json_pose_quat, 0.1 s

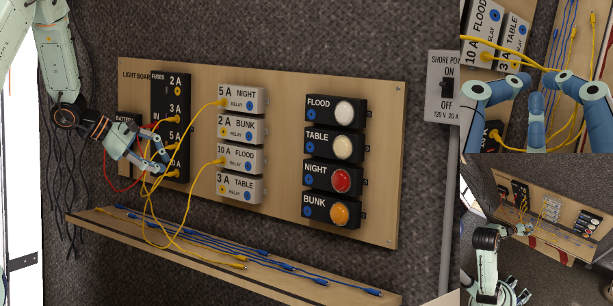R 480 139 233, 80 -31 -52, -51 11 -85, 15, tips 0 -15 147, 13 8 147, -14 8 147. Base. Camera -320 -1475 583, 52 84 -18, 85 -52 2
{"arm": {"position": [0.480, 0.139, 0.233], "rotation": [0.262, -0.521, 0.699, -0.415], "gripper": 0.015, "thumb": [0.000, -0.015, 0.147], "index": [0.013, 0.008, 0.147], "middle": [-0.014, 0.008, 0.147]}, "base": [0.000, 0.000, 0.000]}

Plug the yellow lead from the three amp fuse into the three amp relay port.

{"arm": {"position": [0.493, 0.104, 0.196], "rotation": [0.239, -0.481, 0.734, -0.417], "gripper": 0.014, "thumb": [0.000, -0.014, 0.146], "index": [0.013, 0.007, 0.147], "middle": [-0.013, 0.008, 0.147]}}
